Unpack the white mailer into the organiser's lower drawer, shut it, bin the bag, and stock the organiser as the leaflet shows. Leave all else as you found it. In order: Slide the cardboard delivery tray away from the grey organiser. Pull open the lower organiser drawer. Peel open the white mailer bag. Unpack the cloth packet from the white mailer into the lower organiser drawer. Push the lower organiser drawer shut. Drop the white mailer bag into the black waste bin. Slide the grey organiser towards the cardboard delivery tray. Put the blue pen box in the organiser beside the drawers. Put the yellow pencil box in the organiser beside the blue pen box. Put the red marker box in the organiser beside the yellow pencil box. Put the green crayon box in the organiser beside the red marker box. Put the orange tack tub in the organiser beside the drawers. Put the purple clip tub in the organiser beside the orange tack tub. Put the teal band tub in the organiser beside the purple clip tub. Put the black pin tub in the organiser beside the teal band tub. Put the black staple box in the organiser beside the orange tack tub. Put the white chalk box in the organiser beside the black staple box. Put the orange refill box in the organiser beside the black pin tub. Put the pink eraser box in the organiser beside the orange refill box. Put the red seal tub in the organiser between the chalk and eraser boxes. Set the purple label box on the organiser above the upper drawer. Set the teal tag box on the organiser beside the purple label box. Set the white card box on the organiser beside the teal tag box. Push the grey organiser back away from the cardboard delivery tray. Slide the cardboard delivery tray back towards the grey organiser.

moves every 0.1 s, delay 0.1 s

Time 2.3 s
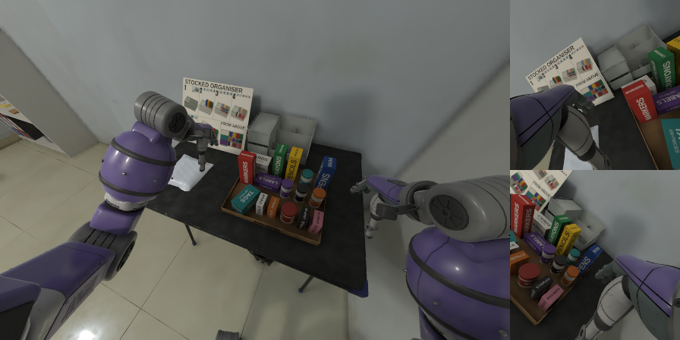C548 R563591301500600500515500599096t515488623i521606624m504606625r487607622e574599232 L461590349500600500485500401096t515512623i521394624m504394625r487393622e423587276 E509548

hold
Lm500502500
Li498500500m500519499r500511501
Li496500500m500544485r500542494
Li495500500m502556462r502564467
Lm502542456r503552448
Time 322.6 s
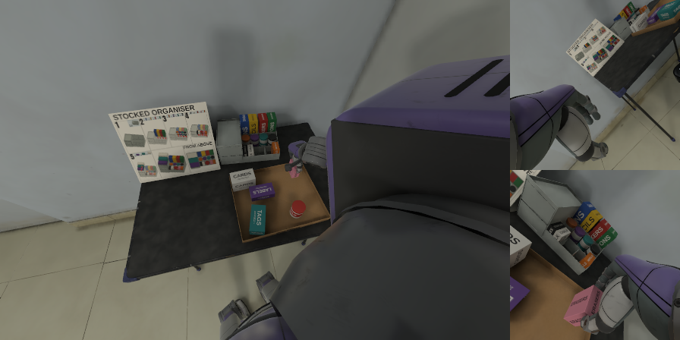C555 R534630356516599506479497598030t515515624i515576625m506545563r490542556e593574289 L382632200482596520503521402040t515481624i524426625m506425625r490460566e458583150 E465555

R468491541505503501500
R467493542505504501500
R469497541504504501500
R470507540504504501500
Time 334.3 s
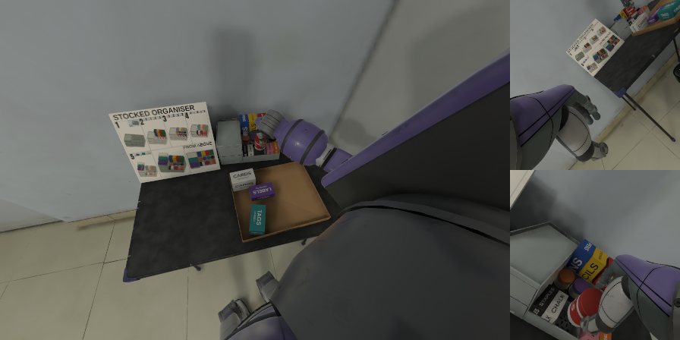C555 R504631386499599513489487599031t515513624i515573625m507546563r490543556e564585305 L382632200482596520503521402040t515481624i524426625m506425625r490460566e458583150 E465555

hold
R499501500501500500500
R498502501
R498503501501500500500
R499504501
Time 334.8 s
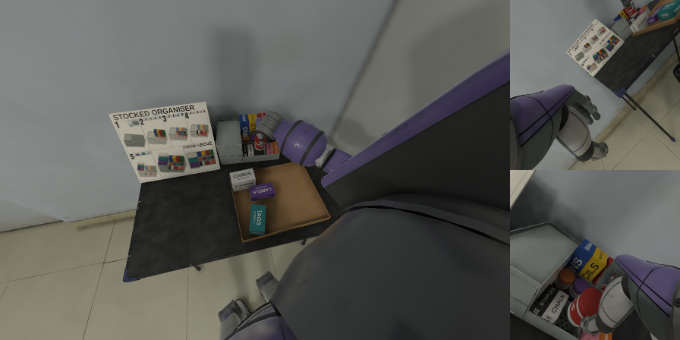C555 R503632386499599514489486598031t515513624i515573625m507546563r490543556e563585305 L382632200482596520503521402040t515481624i524426625m506425625r490460566e458583150 E465555

R500506500e501500501
R500506500
R500505500
R500505500
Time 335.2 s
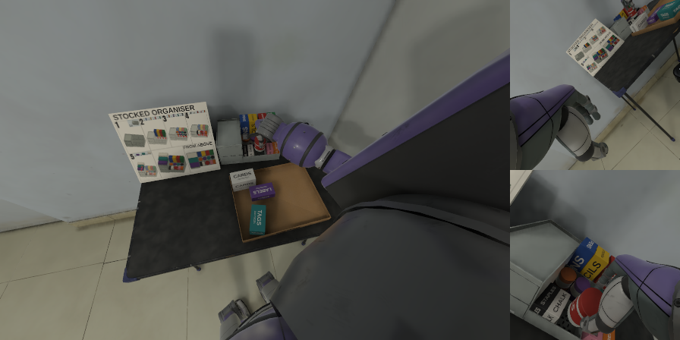C555 R503634386499599514489486598031t515513624i515573625m507546563r490543556e563585304 L382632200482596520503521402040t515481624i524426625m506425625r490460566e458583150 E465555

R500506500
R500506500
R499505500
R500506500
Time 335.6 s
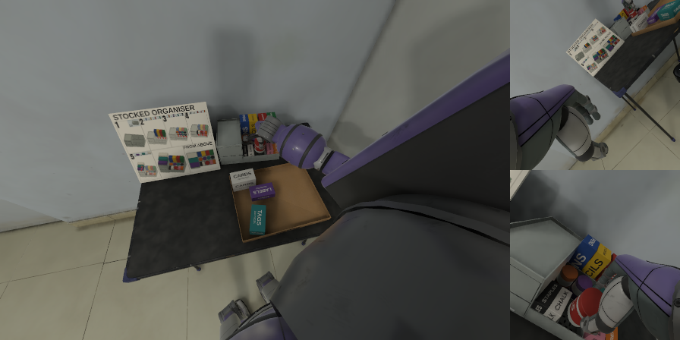C555 R503636386499599514489486598031t515513624i515573625m507546563r490543556e563586304 L382632200482596520503521402040t515481624i524426625m506425625r490460566e458583150 E465555

R500506500
R500505500
R500504499
R500504498
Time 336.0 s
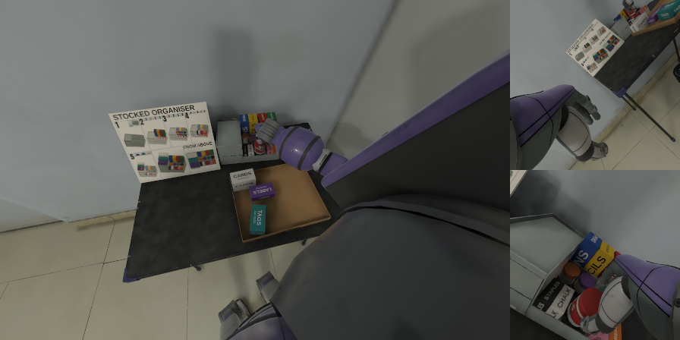C555 R503639386499599514489486598031t515513624i515573625m507546563r490543556e562587304 L382632200482596520503521402040t515481624i524426625m506425625r490460566e458583150 E465555

R500504499499500500500
R500504501
R500502501499500500500
hold
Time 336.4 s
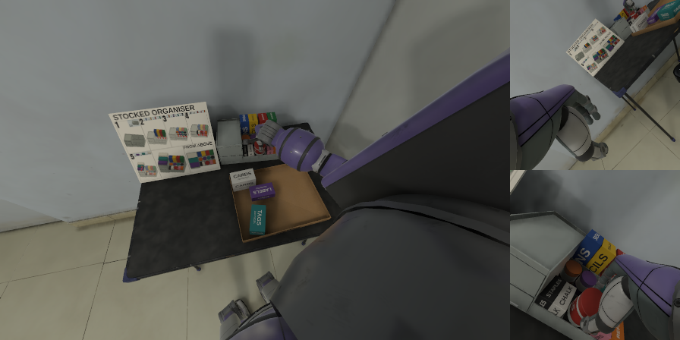C555 R503640386499599514489486598031t515513624i515573625m507546563r490543556e561587303 L382632200482596520503521402040t515481624i524426625m506425625r490460566e458583150 E465555

hold
hold
R500506502498500499500
R500513504496500499500
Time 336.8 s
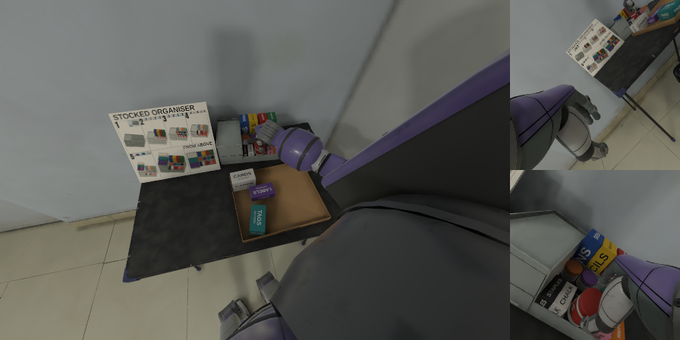C555 R503641386499599513489487599031t515513624i515573625m507546563r490543556e561587304 L382632200482596520503521402040t515481624i524426625m506425625r490460566e458583150 E465555

R499516504495500500500
R499514503496500500500
R500511502497500499500
R500508501t500507500i501493499
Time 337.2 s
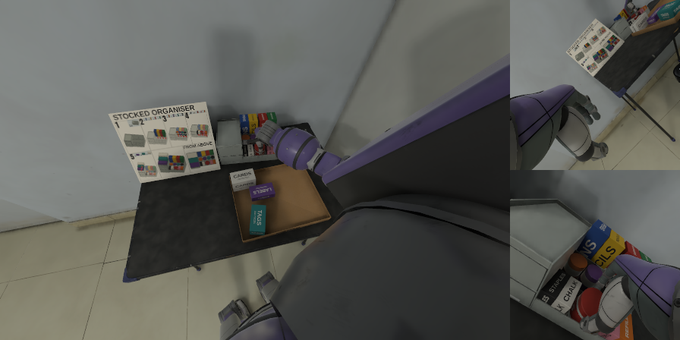C555 R503647387500600507489493599031t515513624i515573625m507546563r490543556e557587305 L382632200482596520503521402040t515481624i524426625m506425625r490460566e458583150 E465555

R500505500t500502500i500498500
R500502499t500499500i500501500
Rt500499500i500502500
Rt500498500i500502500
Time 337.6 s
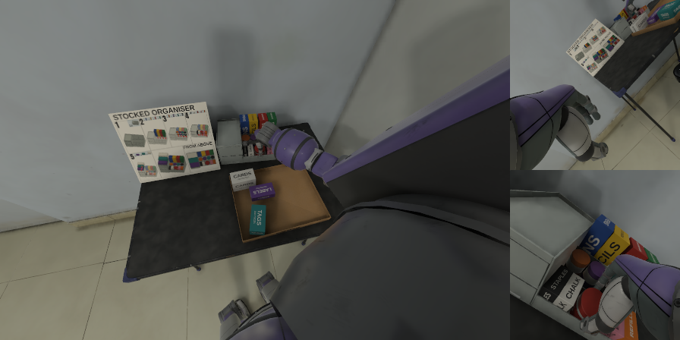C555 R503649387500600505489495599033t515512624i515574626m507546563r490543556e556587306 L382632200482596520503521402040t515481624i524426625m506425625r490460566e458583150 E465555

Rt500498500i500502500
Rt500496500i500506500m500499502r500499502
Rt500499500i500507500m500499505r500499505
Rt500501500i500505500m500500506r500499505
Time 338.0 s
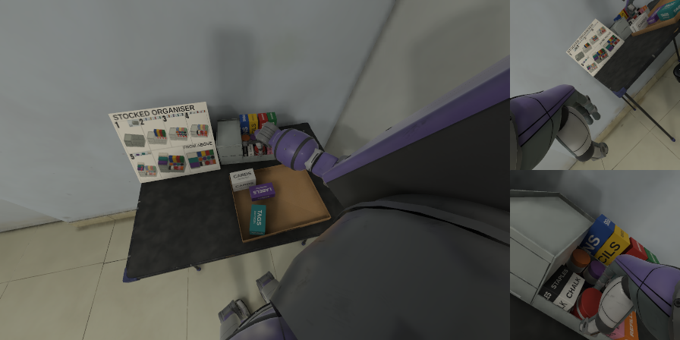C555 R503649387500600505489495599037t515509624i515577626m507545563r490543556e556587306 L382632200482596520503521402040t515481624i524426625m506425625r490460566e458583150 E465555

Rt500503500i500504500m500500506r500499506
Rm500500505r500499505
R499500500i501504500m500499504r500499504
Rm500499503r500499503
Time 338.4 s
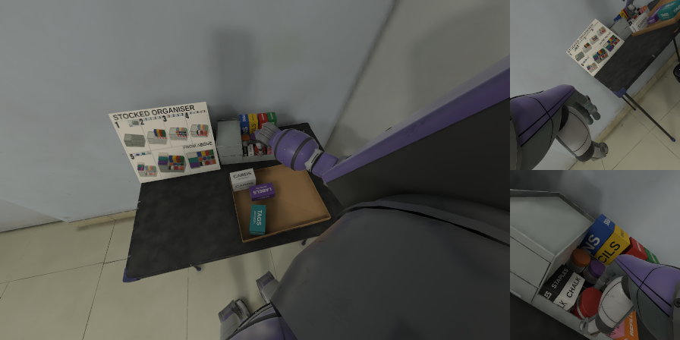C555 R503649387500600506489495599036t515511624i515580626m507545571r490541563e556587306 L382632200482596520503521402040t515481624i524426625m506425625r490460566e458583150 E465555

hold
Ri500504500r500500501
R500494500i500504499m500500501
R500484500
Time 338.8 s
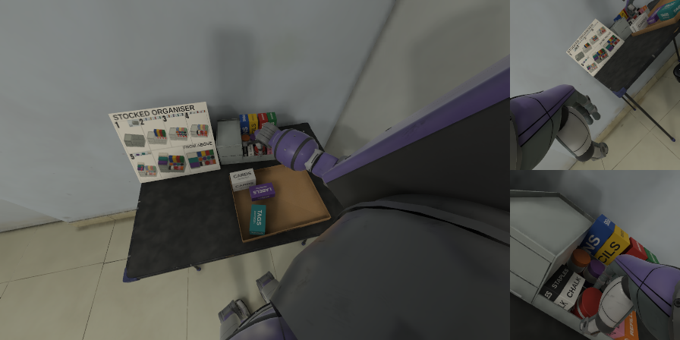C555 R503649387500600506489494599036t515511624i515581626m507544574r490540566e556587305 L382632200482596520503521402040t515481624i524426625m506425625r490460566e458583150 E465555

R500479496t500495500i500509499
R500479489t500494500i500508500
R501484476t500494500i500504501
R501487462i500499501e524500485
